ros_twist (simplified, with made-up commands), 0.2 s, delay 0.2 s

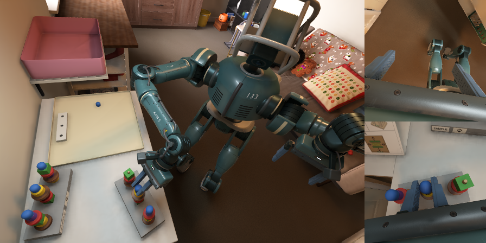R 608 -75 172, 61 -20 -77, -31 -95 0, 23. L 300 292 320, 0 0 -100, 0 -100 0, 110. Base. Camera 753 79 778, -60 -26 -76, -57 80 17

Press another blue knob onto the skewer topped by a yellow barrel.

right_twist: {linear: {x: -0.001, y: 0.000, z: -0.040}, angular: {x: -0.04, y: 0.03, z: 0.00}}
right_gripper: {position: 0.000}
left_twist: {linear: {x: 0.000, y: 0.000, z: 0.000}, angular: {x: 0.00, y: 0.00, z: 0.00}}
left_gripper: {position: 0.110}
cmd_vel: {linear: {x: 0.000, y: 0.000}, angular: {z: 0.00}}
